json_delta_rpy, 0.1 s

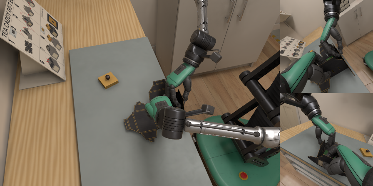R 465 11 85, -4 42 -91, 100 10 0, 0, tips 16 44 122, 21 56 124, 4 56 124, -13 54 122, -28 54 109. L 538 50 83, -9 -13 -99, -2 99 -13, 5, tips 15 -36 124, 21 -55 125, 3 -56 125, -12 -52 122, -27 -53 109. Base. Camera 712 455 742, -14 -62 -77, -97 25 -2

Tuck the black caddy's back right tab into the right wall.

{"left": {"grip": 0.22, "thumb": {"thumb_x": 0.0, "thumb_y": -1.5, "thumb_z": 0.0}, "little": {"little_x": 1.0, "little_y": 1.4, "little_z": 0.0}}}
